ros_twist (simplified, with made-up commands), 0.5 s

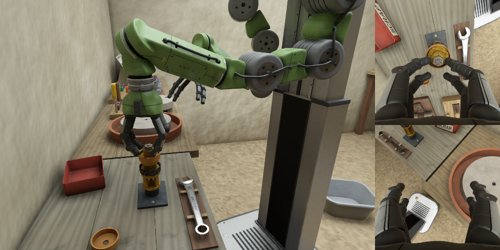R 328 -192 185, 46 35 -82, 50 -86 -9, 126, tips 18 -74 147, 18 74 147, -18 74 147, -18 -74 147. L 568 140 159, 0 0 -100, -90 44 0, 27, tips 18 22 147, 18 -22 147, -18 -21 147, -18 21 147. Base. Camera 670 680 425, -35 -87 -36, -93 37 -1

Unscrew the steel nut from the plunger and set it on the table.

right_twist: {linear: {x: 0.000, y: 0.000, z: 0.000}, angular: {x: 0.00, y: 0.00, z: 0.00}}
right_gripper: {position: 0.126}
right_thumb: {thumb_x: 0.000, thumb_y: 0.000, thumb_z: 0.000}
right_index: {index_x: 0.000, index_y: 0.000, index_z: 0.000}
right_middle: {middle_x: 0.000, middle_y: 0.000, middle_z: 0.000}
right_ring: {ring_x: 0.000, ring_y: 0.000, ring_z: 0.000}
left_twist: {linear: {x: 0.017, y: -0.029, z: -0.001}, angular: {x: -0.01, y: 0.00, z: -2.05}}
left_gripper: {position: 0.027}
left_thumb: {thumb_x: 0.000, thumb_y: 0.000, thumb_z: 0.000}
left_index: {index_x: 0.000, index_y: 0.000, index_z: 0.000}
left_middle: {middle_x: 0.000, middle_y: 0.000, middle_z: 0.000}
left_ring: {ring_x: 0.000, ring_y: 0.000, ring_z: 0.000}
cmd_vel: {linear: {x: 0.000, y: 0.000}, angular: {z: 0.000}}
